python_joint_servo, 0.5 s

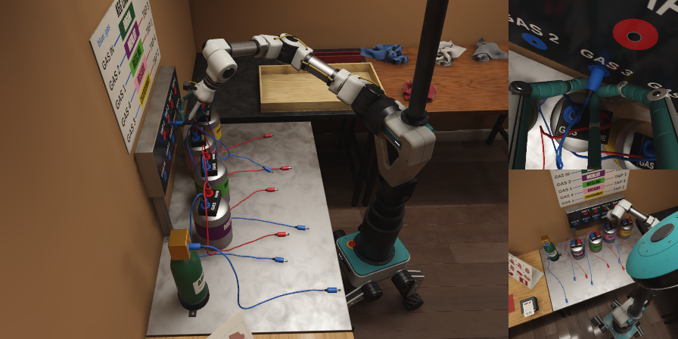R joints 126 57 -101 80 -100 78 -44, 743 -396 293, 56 -18 -81, -37 -93 -6, 10, tips 0 -14 198, 1 11 196, -8 7 197. Torso joints 240. Base. Camera 848 792 1181, -22 -68 -70, -94 33 -2
arm.servo_j([2.207, 0.994, -1.760, 1.398, -1.753, 1.357, -0.771])
arm.gripper.move(0.010)
arm.move_thumb(0.000, -0.014, 0.198)
arm.move_index(0.001, 0.011, 0.196)
arm.move_middle(-0.008, 0.007, 0.197)
torso.move(0.240)
base.move(0.000, 0.000, 0.000)

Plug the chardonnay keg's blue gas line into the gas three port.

arm.servo_j([2.240, 1.016, -1.747, 1.460, -1.751, 1.405, -0.742])
arm.gripper.move(0.017)
arm.move_thumb(0.000, -0.017, 0.198)
arm.move_index(0.005, 0.013, 0.196)
arm.move_middle(-0.011, 0.009, 0.197)
